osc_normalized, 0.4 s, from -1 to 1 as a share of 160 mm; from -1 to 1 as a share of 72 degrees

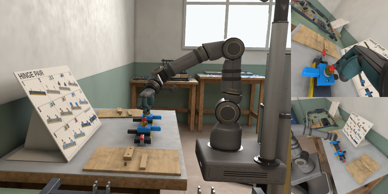R 407 149 90, 8 33 -94, 48 81 33, 0, tips 18 37 68, 15 38 104, 5 36 63. Base. Camera 334 1143 327, 7 -98 -17, -100 -7 2

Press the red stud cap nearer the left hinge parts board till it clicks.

[-0.003, -0.002, -0.059, 0.002, -0.002, 0.000, 1.00, 0.000, 0.000, 0.000, 0.000, 0.000, 0.000, 0.000, 0.000, 0.000, 0.000, 0.000, 0.000]
